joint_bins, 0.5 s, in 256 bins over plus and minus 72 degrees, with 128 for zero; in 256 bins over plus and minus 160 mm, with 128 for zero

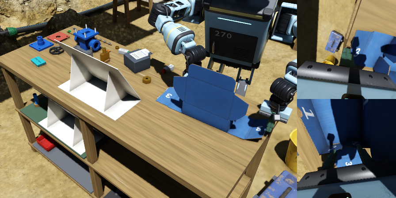R joints 125 17 -108 82 102 -77 -24, 548 -70 83, 0 0 -100, 100 -7 0, 64. L joints 129 37 -123 75 108 -71 24, 596 304 57, 0 2 -100, -13 -99 -2, 0. Torso joints 423. Base. Camera 1609 232 924, -69 -34 -63, -45 89 1

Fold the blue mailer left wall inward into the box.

128 129 128 128 128 128 128 153 122 129 130 125 133 134 122 0 128 128 128 128
